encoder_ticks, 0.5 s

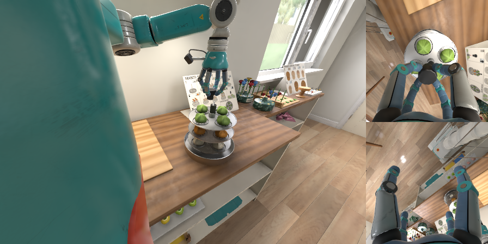R joints 92 33 -49 93 98 -115 -8, 413 -74 505, 0 0 -100, 0 100 0, 126, tips 0 -73 123, 72 0 123, 0 72 123, -72 0 123. L joints 37 67 -29 104 -103 101 150, 427 403 287, -1 0 -100, -41 91 0, 30, tips 0 23 123, 22 0 123, 0 -20 123, -22 0 123. Torso joints 611. Base. Head 60 32. Camera 121 77 427, 42 74 -53, 87 -50 0
3095,2420,1494,3105,3168,744,1956,126,0,-73,123,72,0,123,0,72,123,-72,0,123,2469,2809,1720,3235,872,3202,3756,30,0,23,123,22,0,123,0,-20,123,-22,0,123,611,0,0,2048,2731,2411

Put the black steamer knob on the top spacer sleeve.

3096,2419,1494,3104,3168,743,1956,126,0,-73,123,72,0,123,0,72,123,-72,0,123,2547,2744,1683,3106,833,3212,3775,16,0,16,119,8,0,117,0,-7,118,-10,0,118,610,0,0,2048,2730,2411
